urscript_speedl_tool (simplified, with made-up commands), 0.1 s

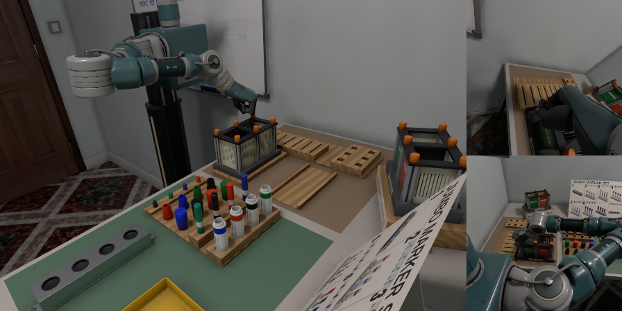R 13 370 971, 0 100 8, 99 -1 12, 0, tips 35 65 102, 20 42 63, 5 40 64, -10 38 58, -22 38 54. Base. Camera 490, -4 46 89, 100 8 0

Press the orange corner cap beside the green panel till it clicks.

speedl(in_tool([0.000, -0.002, 0.040, 0.00, 0.00, 0.00]), a=5)
rq_move(255)
set_thumb([0.000, 0.000, 0.000])
set_index([0.000, 0.000, 0.000])
set_middle([0.000, 0.000, 0.000])
set_ring([0.000, 0.000, 0.000])
set_little([0.000, 0.000, 0.000])
set_base([0.000, 0.000, 0.00])
